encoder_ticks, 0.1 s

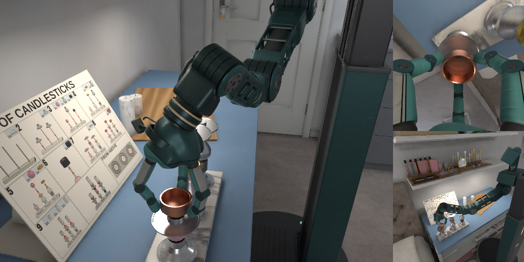R joints -78 61 56 -27 -87 -141, 259 590 910, 0 0 -100, -84 -54 0, 58, tips 0 -37 152, 33 19 152, -32 19 152. Torso joints 557. Base. Camera 112 1040 1285, 21 -87 -45, -97 -24 1
1165,2737,2689,1744,1063,445,58,0,-37,152,33,19,152,-32,19,152,557,0,0,2048

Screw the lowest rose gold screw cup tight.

1193,2703,2763,1903,1109,199,47,0,-31,151,25,14,150,-25,14,150,557,0,0,2048
